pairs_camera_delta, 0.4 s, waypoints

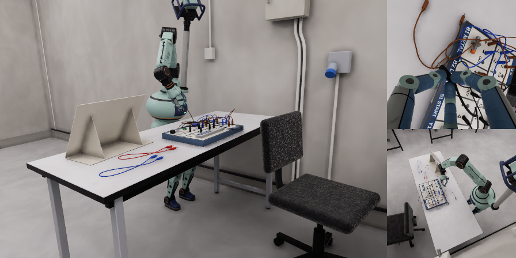R -70 -141 1756, 46 75 48, 72 1 -69, 8, tips 0 -18 147, 9 2 144, -8 2 143. Base. Camera 1174, -3 -97 -23

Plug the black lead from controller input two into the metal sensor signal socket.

position x=+76 y=-13 z=-8 rotation rx=-18.5 ry=-3.3 rz=-21.2 grip=-8 thumb thumb_x=+0 thumb_y=+0 thumb_z=+0 index index_x=-11 index_y=-2 index_z=-5 middle middle_x=+9 middle_y=-1 middle_z=-5 | base forward=-1 left=+0 turn_left=+0.0
